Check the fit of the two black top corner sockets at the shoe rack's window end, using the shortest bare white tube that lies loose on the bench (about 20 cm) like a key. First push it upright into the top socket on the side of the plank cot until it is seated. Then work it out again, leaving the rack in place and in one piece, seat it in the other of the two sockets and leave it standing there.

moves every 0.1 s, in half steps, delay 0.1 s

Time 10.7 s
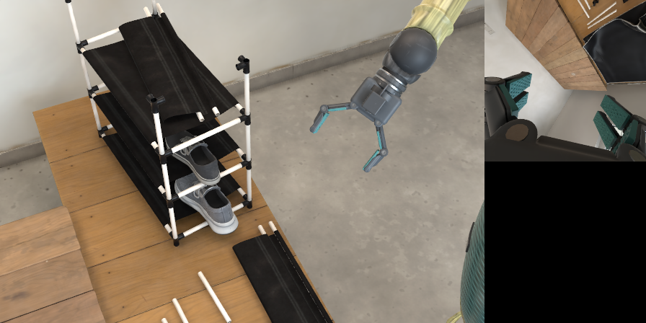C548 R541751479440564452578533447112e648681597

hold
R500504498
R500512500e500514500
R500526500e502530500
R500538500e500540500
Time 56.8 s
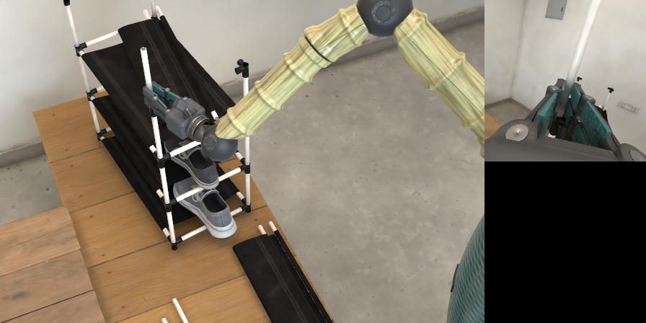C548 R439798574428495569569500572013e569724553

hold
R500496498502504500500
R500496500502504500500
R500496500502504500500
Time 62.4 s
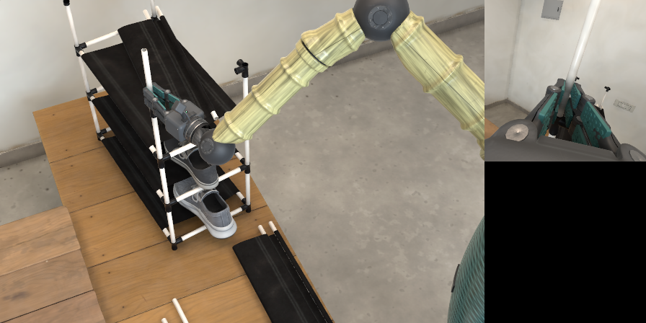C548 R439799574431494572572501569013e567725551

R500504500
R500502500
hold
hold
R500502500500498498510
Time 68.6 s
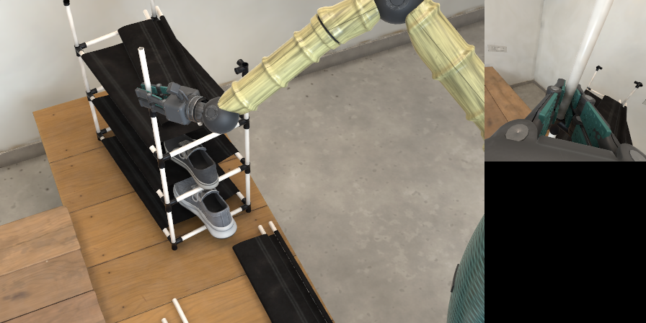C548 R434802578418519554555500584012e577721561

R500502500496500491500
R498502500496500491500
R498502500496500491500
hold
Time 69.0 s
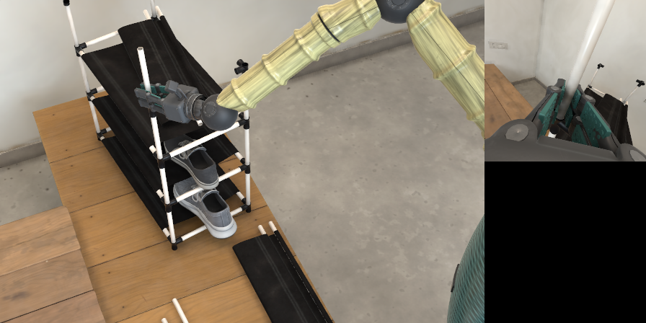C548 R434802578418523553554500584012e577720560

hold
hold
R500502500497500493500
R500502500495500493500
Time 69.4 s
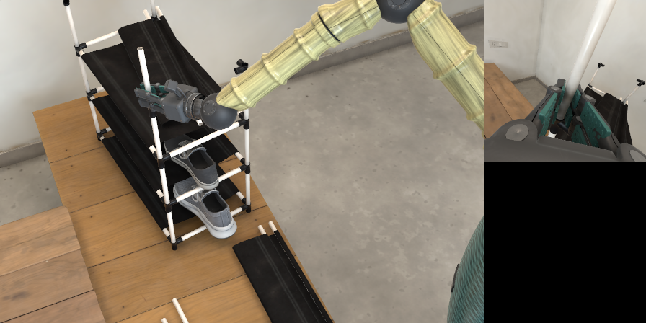C548 R433802578418524553554500584012e577720560

R502502500495500493500
R502502500496502491500
R500502500494502490500
hold
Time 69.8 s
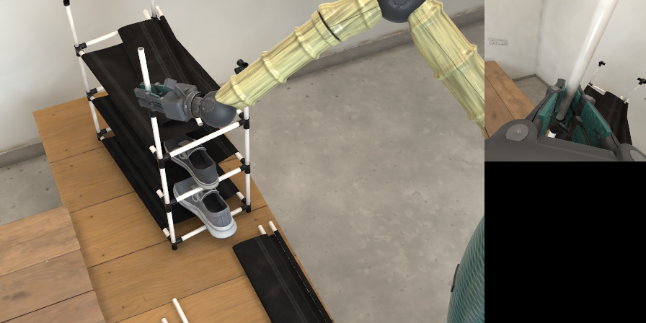C548 R433802578419527553554500584012e578719559

R500502500496500491500
hold
hold
R502502500497500495500
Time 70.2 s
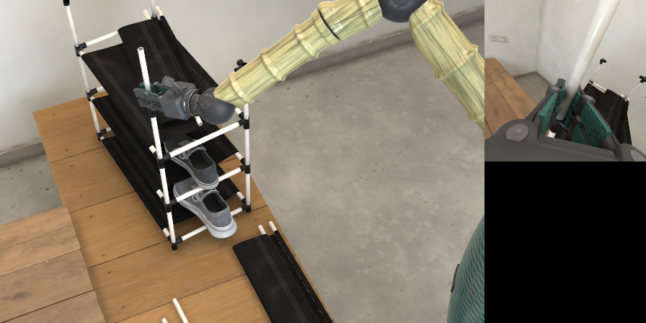C548 R433802578420530552554500584012e578718557

hold
hold
R500504498499500496490
hold
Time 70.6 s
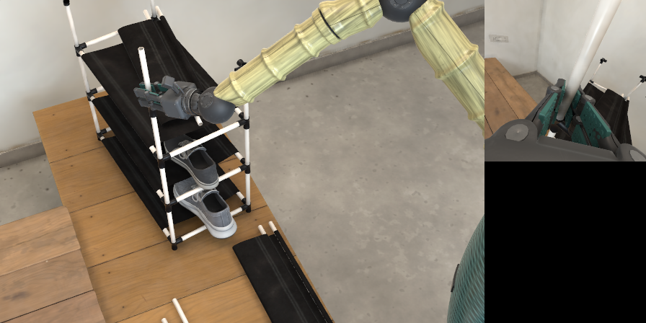C548 R433802578420531552554500584012e578718558

hold
R500504500497500495500
R500504500495500493500
R500504500496500491500
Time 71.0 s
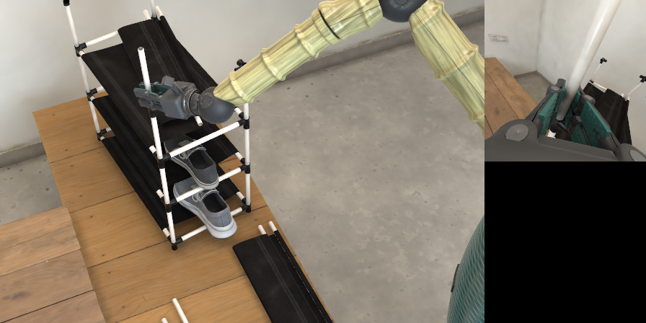C548 R433802578420531552554500584012e578718557

R500502500496500491500
R500502500494500490500
R500502500494500490500
R500502500494500490500
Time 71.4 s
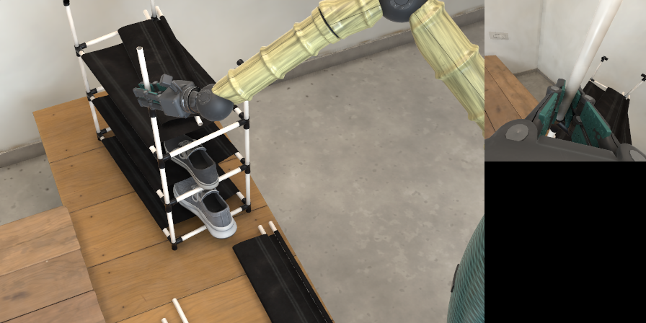C548 R433802578421534551554500584012e578717556

R500502500494500490500
R502504500494500490500
R502504500494500490500
R500504500494500489500
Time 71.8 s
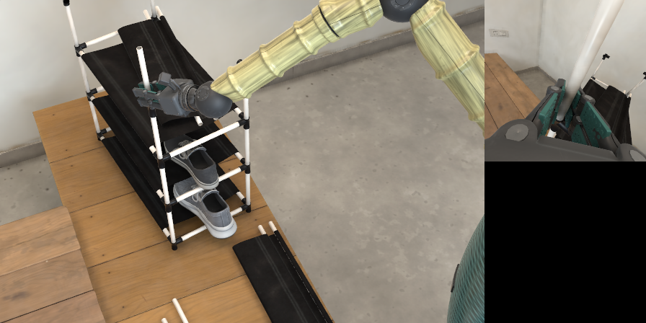C548 R433802578422537550554500584012e578716555

Re499490485
R502504500494502490500
R502504500494502490500
hold
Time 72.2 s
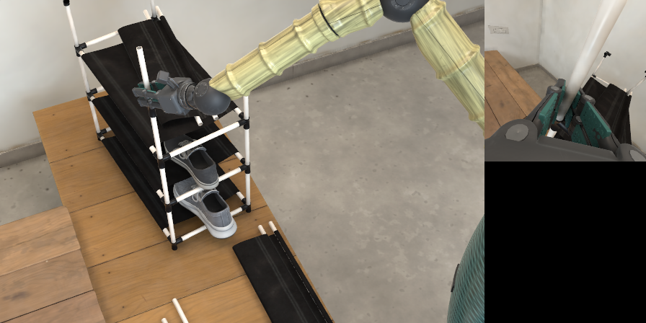C548 R433802578423540550554500584012e578715554

hold
hold
hold
R500504500496500491500
R500502500494500490500
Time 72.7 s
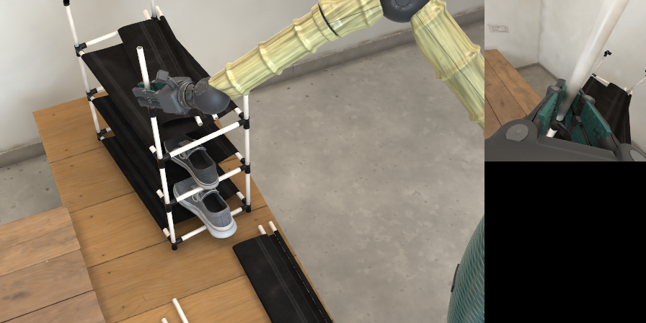C548 R433802578423541550554500584012e578715553

R500502500494500490500
R502502500494500489500
R502502500494502489500
R502502498494502490500
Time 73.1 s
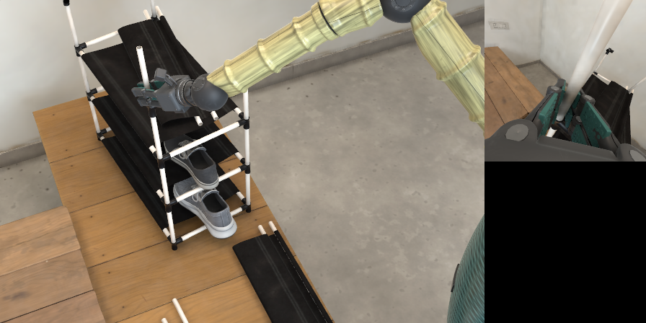C548 R432802578425545548554500584012e577713551

R500502498494500490500
R500502500494500490500
R500502500494500490500
R502502498496500491500
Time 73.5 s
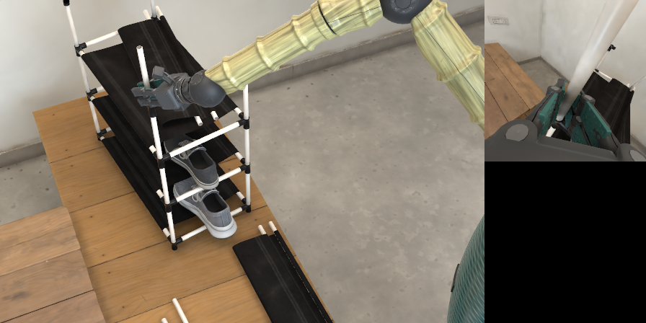C548 R432802578426549547554500584012e577712549

hold
hold
R502502500
R502502500497502495500
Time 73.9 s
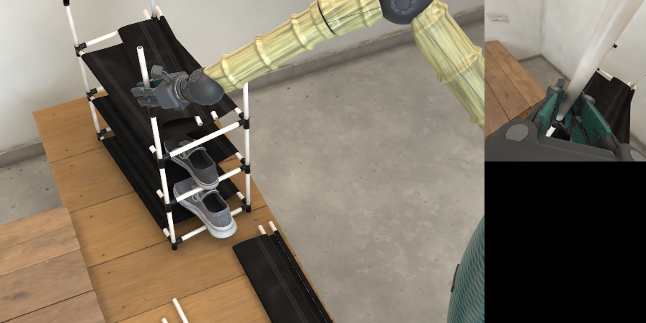C548 R432802578427551546554500584012e577712548

hold
hold
R502502498498500498500
R503500497500500500500
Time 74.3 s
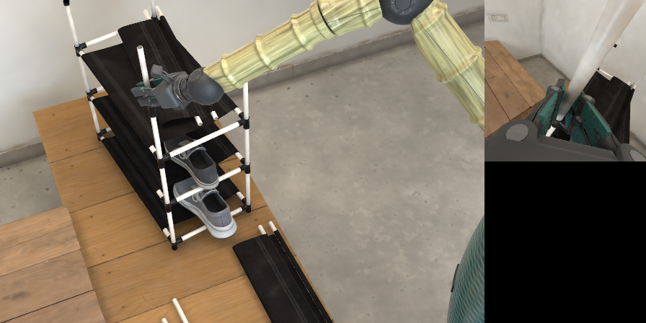C548 R432802578428551547554500584012e577712547

R505500497502500502500
R504500499502500502510
R502500500502500500507
hold
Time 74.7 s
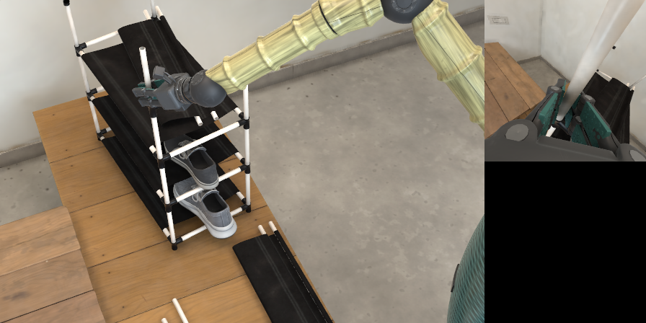C548 R433801578426549547554500584013e578712549

hold
R500500500500502500500
R500498498505502507500
R500498498509502514500
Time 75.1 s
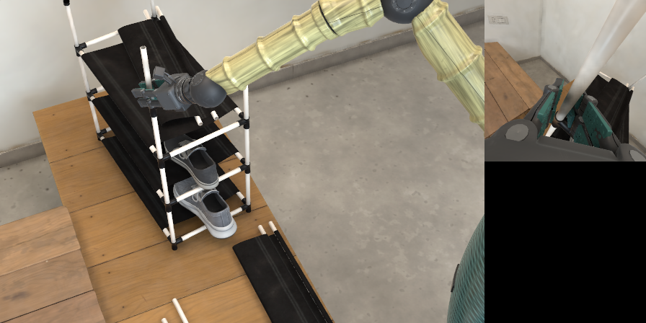C548 R433801578427548548555499584019e577712549

R502498498512500519500
R503498497515500524500
R503502497515500526500
R501504494513500523500
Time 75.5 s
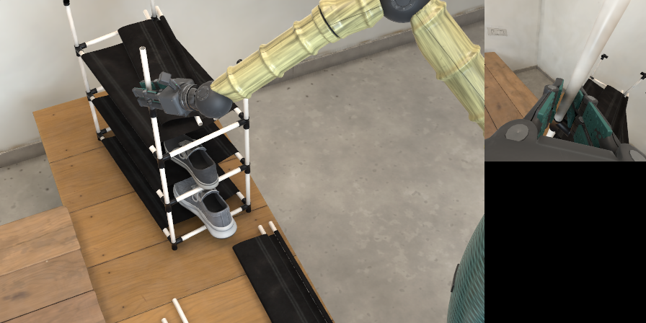C548 R434801578421532553555499583019e577716555

R503504497511500517500
R503504497508498512500
hold
R500500500502500502500
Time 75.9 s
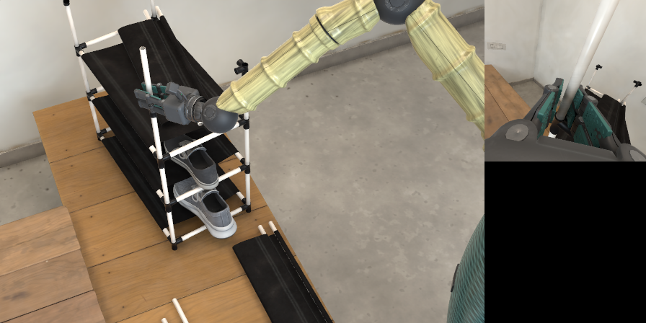C548 R434802577418520554555499583019e576719558

hold
R498500498500500500481
hold
hold
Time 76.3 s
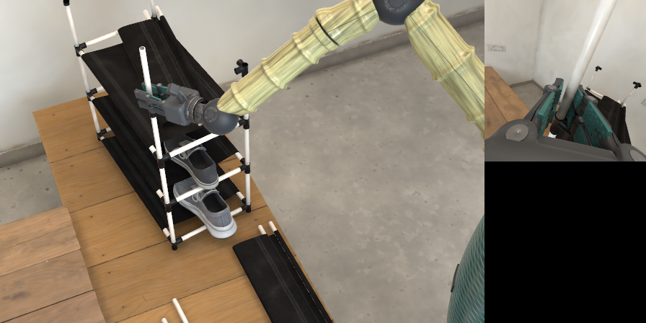C548 R434802577418518554555499583017e576720558

hold
hold
R500500500498500498500
R498502502497500495500
R498502502497500493500
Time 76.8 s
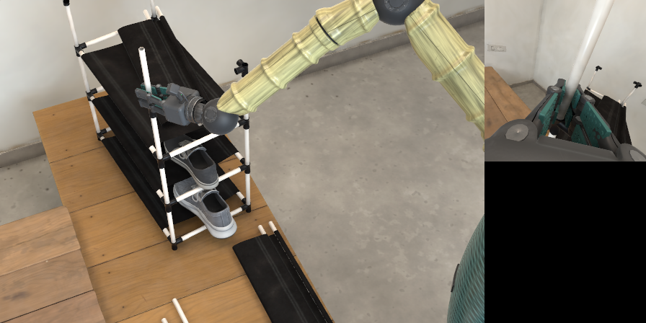C548 R434802577418519554555500583012e576720558

R498502500496500491500
R498502500494500490500
R498500500494500489500
R500500500494500489500
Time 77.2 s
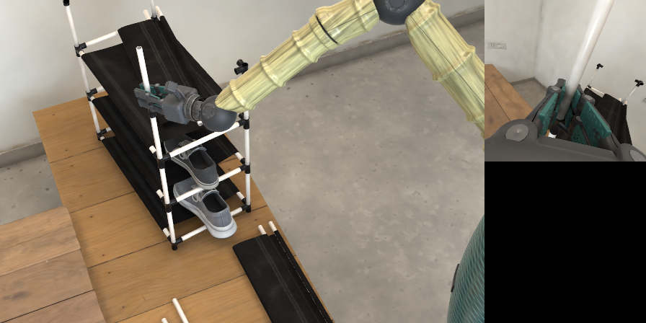C548 R433802577419522554555500583012e576719557

R500500500492500488500
R502500500492500488500e506488491
R500500500492500488500
R500500500494500489500
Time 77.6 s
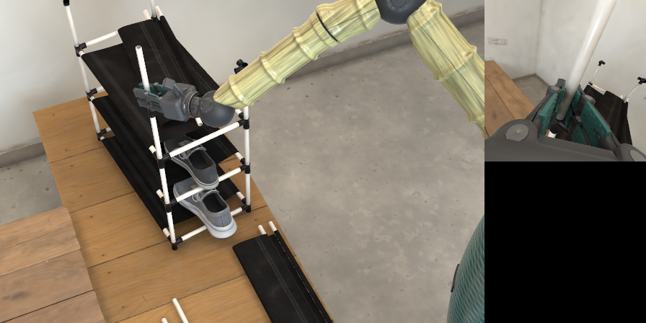C548 R433802578420528553555500584012e577717556

R500500498494502489500
R502500498494502489500
R502500500492500488500
R500500500492500488500
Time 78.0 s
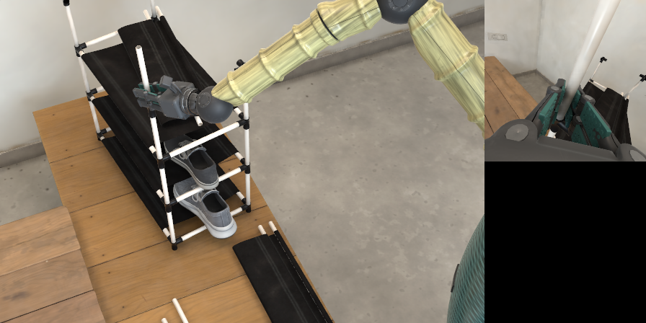C548 R433802578421533552555500584012e577716554

R500500500494500489500
R500500498494500489500
R500500498494502489500
R502500500494502489500
